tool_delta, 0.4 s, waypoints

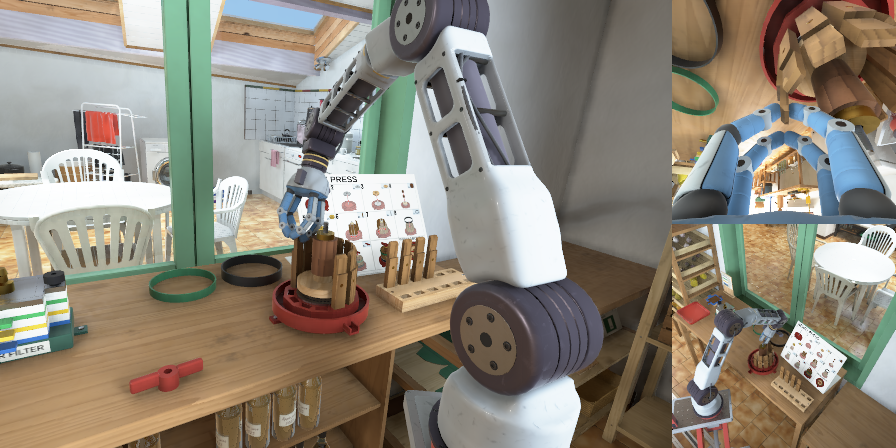R -72 262 810, -20 91 -37, 88 0 -47, 4, tips 19 -9 146, 18 11 146, -18 6 146, -18 -5 146. Camera 437, 2 28 96, 100 -7 0

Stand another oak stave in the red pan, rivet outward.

R506500512500500500502t500499500i500501500m500501500r500499500
